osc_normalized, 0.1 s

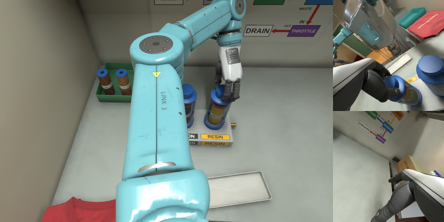R 459 -105 258, 0 0 -100, 100 0 0, 96, tips 15 -12 123, 21 106 124, 4 106 125. L 489 331 212, 0 -1 -100, 70 71 0, 34, tips 22 -23 124, 22 -71 126, 4 -72 126. Base. Camera 71 256 671, 48 32 -82, 53 -85 -2

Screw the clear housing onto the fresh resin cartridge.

[0.000, 0.000, 0.000, 0.000, 0.000, 0.000, -1.00, 0.000, 0.000, 0.000, 0.000, 0.000, 0.000, 0.000, 0.000, 0.000, 0.010, -0.005, -0.005, 0.000, 0.000, 0.000, 0.28, 0.000, 0.010, 0.001, 0.000, 0.000, 0.000, 0.000, -0.007, -0.005, 0.001, -0.001, -0.001]
